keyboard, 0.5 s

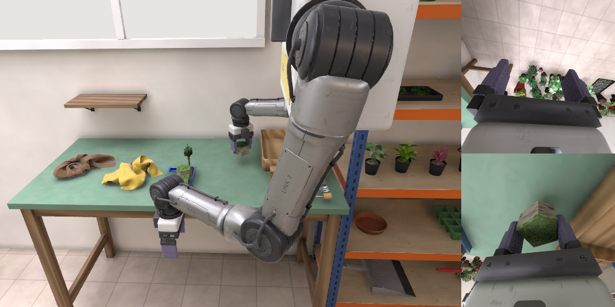R 34 629 1284, 0 100 0, 90 0 44, 60. L -175 656 726, 0 100 0, -7 0 -100, 94. Base. Camera 710, -1 46 89, 100 2 0

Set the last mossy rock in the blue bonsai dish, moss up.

R> a94 r93 s34 e47 x16
